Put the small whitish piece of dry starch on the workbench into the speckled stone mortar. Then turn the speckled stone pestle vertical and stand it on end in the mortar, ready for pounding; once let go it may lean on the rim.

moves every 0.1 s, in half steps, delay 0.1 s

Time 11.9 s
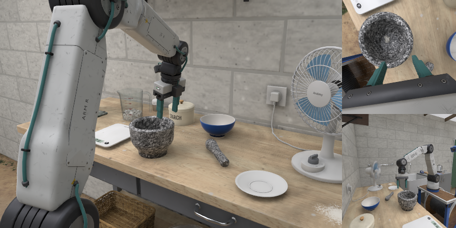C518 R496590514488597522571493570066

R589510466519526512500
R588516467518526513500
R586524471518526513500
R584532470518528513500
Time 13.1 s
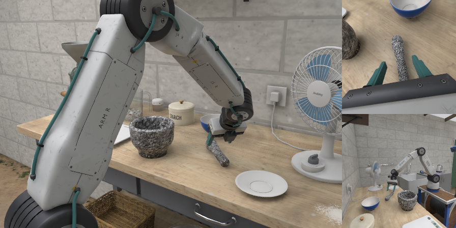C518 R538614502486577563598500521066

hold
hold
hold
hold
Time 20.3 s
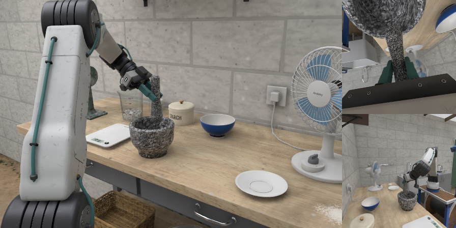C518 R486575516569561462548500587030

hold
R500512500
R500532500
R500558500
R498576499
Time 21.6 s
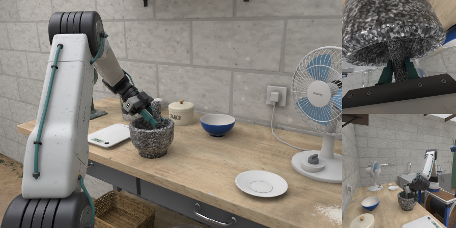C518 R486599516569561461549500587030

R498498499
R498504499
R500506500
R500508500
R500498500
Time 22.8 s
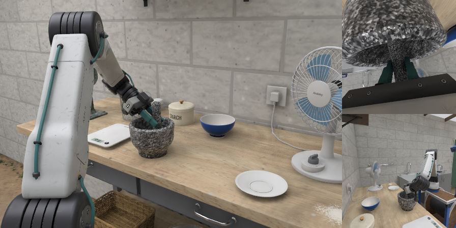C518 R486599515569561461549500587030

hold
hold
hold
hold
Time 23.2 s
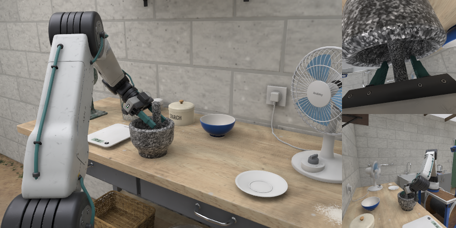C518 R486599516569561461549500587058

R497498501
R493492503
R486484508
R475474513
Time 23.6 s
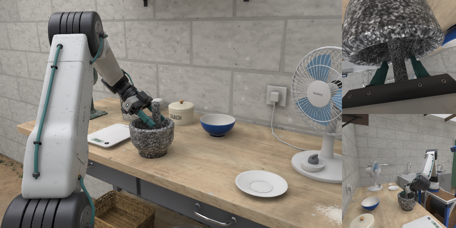C518 R485598516569561461549500587058

R465460518500500500540
R459446524500500500540
R463436522500500500540
R471430517500500500540
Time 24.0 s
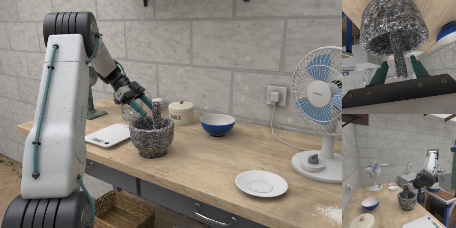C518 R477588521569561461548500588058

R482436510500500500540
R490454505500500500525
R496474502
R497490501
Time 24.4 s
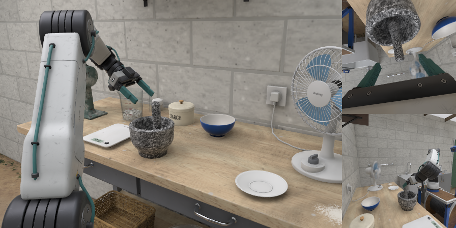C518 R473576523569561462548500588098

R500498500
hold
hold
hold
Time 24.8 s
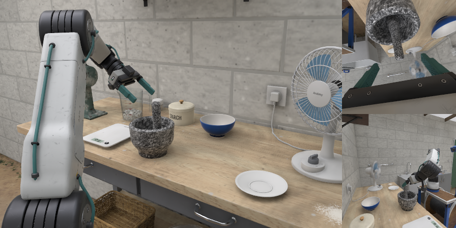C518 R473575523569561461548500588109

hold
hold
hold
hold
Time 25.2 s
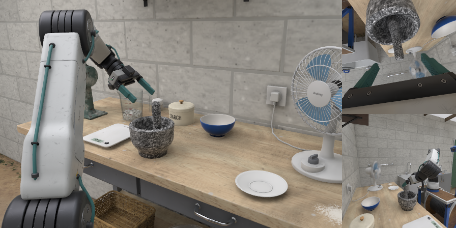C518 R473576523569561461548500588109

hold
hold
hold
hold
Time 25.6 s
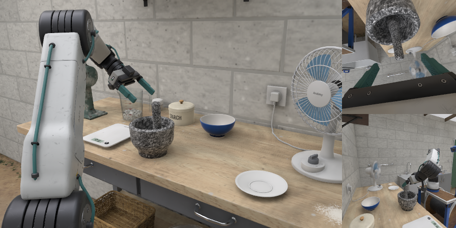C518 R473576523569561461548500588109

done
